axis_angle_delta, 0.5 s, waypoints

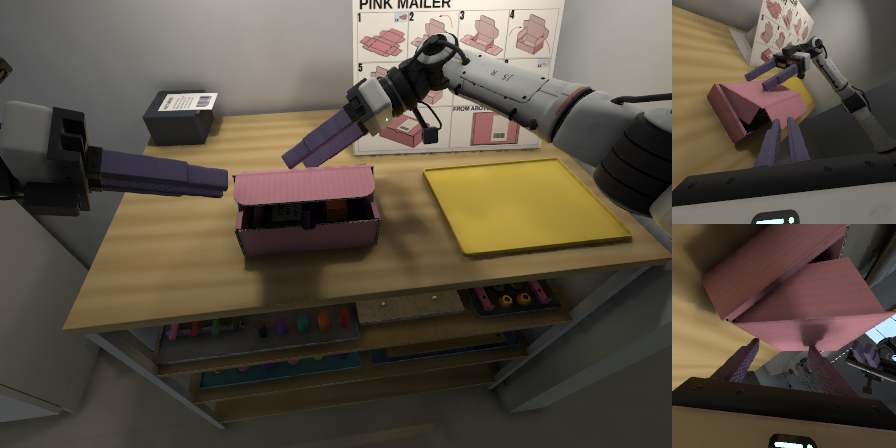R 590 -15 93, -11 84 -53, -70 32 64, 90. L 451 92 175, 22 -87 -44, -40 -49 77, 13. Head -8 48. Camera 148 -11 422, 66 -9 -74, -14 -99 0

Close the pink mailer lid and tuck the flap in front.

right position: 0.0 0.0 0.0; rotation: -0.81 -0.55 0.23 0.1
left position: -0.1 -9.9 -0.3; rotation: 1.00 -0.02 0.08 0.3
head: -0.3 -0.9
